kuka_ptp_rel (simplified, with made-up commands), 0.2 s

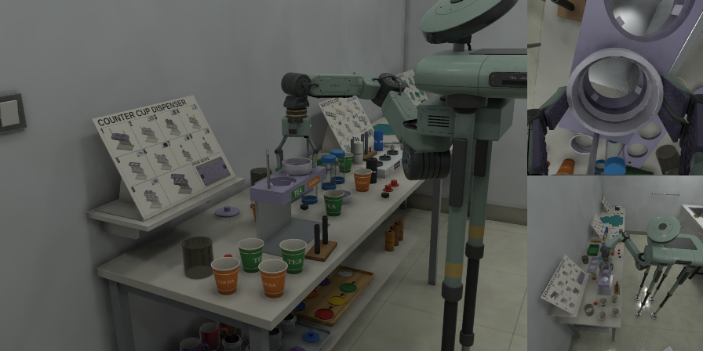R joints 56 113 -69 117 -61 96 -44, 606 63 228, 1 0 -100, 94 35 1, 94. Torso joints 607. Base. Camera -186 1445 682, 53 -80 -29, -84 -54 -4

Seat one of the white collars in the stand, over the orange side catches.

PTP_REL {A1 -0.05, A2 -0.28, A3 -0.51, A4 0.44, A5 -0.46, A6 -0.44, A7 0.19}
GRIP(79.9)
